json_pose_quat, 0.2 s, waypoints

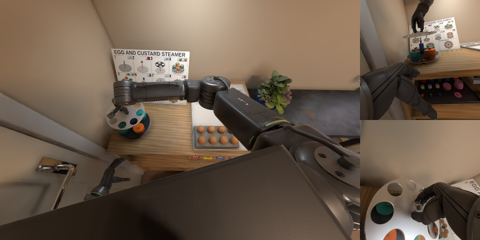R 497 156 156, 1 0 -100, 81 59 0, 20, tips 13 23 104, 20 56 105, 6 55 106, -8 35 47, -18 34 43. L 265 218 8, 27 -57 -78, -96 -9 -27, 81, tips 13 10 103, 18 -89 104, 3 -90 105, -11 -90 102, -24 -88 86. Base. Head -15 60. Camera 117 -15 631, 48 -13 -87, -26 -97 0
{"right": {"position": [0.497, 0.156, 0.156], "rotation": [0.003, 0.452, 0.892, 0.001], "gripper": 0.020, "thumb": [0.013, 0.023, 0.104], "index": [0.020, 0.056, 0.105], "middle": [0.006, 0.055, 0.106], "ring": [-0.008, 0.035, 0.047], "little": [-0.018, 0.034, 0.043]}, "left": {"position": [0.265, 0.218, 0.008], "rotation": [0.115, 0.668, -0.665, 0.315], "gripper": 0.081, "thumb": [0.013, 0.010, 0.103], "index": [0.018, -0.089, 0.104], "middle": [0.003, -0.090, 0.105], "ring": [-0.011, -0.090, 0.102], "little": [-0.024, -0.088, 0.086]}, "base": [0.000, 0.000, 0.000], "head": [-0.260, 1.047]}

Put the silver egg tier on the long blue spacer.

{"right": {"position": [0.497, 0.155, 0.139], "rotation": [-0.002, 0.453, 0.891, 0.001], "gripper": 0.005, "thumb": [0.014, 0.041, 0.098], "index": [0.019, 0.048, 0.103], "middle": [0.005, 0.045, 0.102]}, "left": {"rotation": [0.113, 0.669, -0.662, 0.318]}, "head": [-0.257, 1.046]}
